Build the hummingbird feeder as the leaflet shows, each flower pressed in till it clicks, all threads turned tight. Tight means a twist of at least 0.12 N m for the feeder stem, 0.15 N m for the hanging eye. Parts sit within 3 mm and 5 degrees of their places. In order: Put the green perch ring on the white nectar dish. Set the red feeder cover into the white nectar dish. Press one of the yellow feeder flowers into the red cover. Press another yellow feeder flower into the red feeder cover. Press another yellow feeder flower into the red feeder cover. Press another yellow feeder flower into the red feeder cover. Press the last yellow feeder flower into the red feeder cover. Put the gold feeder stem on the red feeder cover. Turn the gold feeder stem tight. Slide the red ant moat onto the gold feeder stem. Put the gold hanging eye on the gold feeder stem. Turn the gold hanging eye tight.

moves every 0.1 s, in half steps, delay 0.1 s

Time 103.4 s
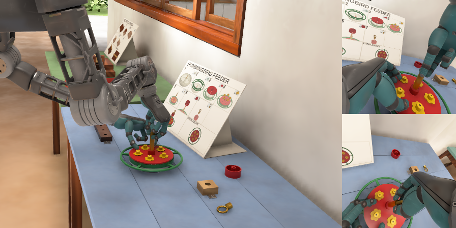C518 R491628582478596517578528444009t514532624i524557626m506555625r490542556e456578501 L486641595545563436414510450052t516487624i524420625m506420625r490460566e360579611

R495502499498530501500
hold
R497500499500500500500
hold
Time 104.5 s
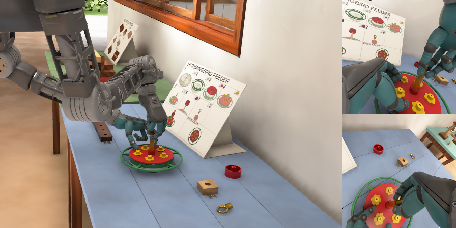C518 R491628582481596520566527430012t514531624i524560626m506556624r490543556e453578504 L486641595545563436414510450052t516486624i524420625m507419625r490460566e360579611

R501500506500380500500t501499500r500497506e567482436
R498502504500380500500t501501500i500502500r500497507
R498500504500380500500t501502500m500501500r500499506
R494500506498380501500
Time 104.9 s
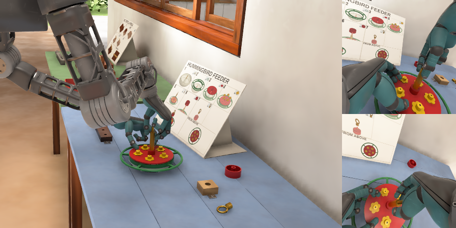C518 R491628583473596499596527502022t515528624i524565626m506565625r490540562e466575492 L486641595545563436414510450052t516487624i524420625m507419625r490460566e360579611

R494500506500380500500i500499500e569460463
R496500505500380500500
R494500501501380502500r500500501
R492500502499382503500
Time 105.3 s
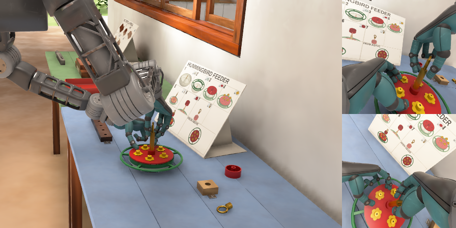C518 R491628583483596479563527573020t515529624i524564626m506565625r490540565e480567484 L486641595545563436414510450052t516487624i524420625m507419625r490460566e360579611

R494502501498382501500
R494500501500380500500
R492500498501380502500
R491500496499380503500 Lt491497500
